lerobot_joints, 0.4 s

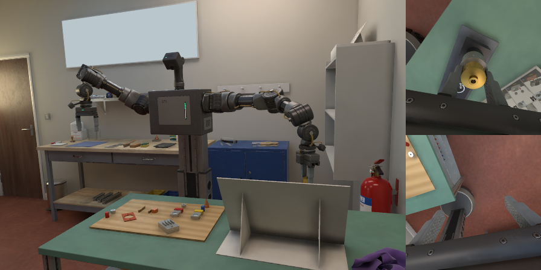R joints 140 46 -130 116 -76 29 151, 454 -365 390, 0 0 -100, 0 -100 0, 110. L joints 101 70 -129 46 -71 23 14, 396 769 174, 0 0 -100, 81 58 0, 39. Torso joints 875. Base. Camera 1714 855 557, -91 -39 -14, -39 92 -4
{"right_j1.pos": 140.3, "right_j2.pos": 46.2, "right_j3.pos": -130.2, "right_j4.pos": 115.5, "right_j5.pos": -75.5, "right_j6.pos": 29.1, "right_j7.pos": 151.1, "right_grip.pos": 100, "left_j1.pos": 101.4, "left_j2.pos": 70.0, "left_j3.pos": -129.4, "left_j4.pos": 45.9, "left_j5.pos": -71.2, "left_j6.pos": 22.5, "left_j7.pos": 14.0, "left_grip.pos": 36, "t1.pos": 874.7, "forward.pos": 0.0, "left.pos": 0.0, "turn_left.pos": 0.0}

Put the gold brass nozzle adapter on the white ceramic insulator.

{"right_j1.pos": 140.3, "right_j2.pos": 46.0, "right_j3.pos": -130.1, "right_j4.pos": 115.4, "right_j5.pos": -75.6, "right_j6.pos": 29.3, "right_j7.pos": 151.0, "right_grip.pos": 100, "left_j1.pos": 102.4, "left_j2.pos": 69.7, "left_j3.pos": -132.0, "left_j4.pos": 46.4, "left_j5.pos": -70.0, "left_j6.pos": 23.7, "left_j7.pos": -41.4, "left_grip.pos": 27, "t1.pos": 873.8, "forward.pos": 0.0, "left.pos": 0.0, "turn_left.pos": 0.0}
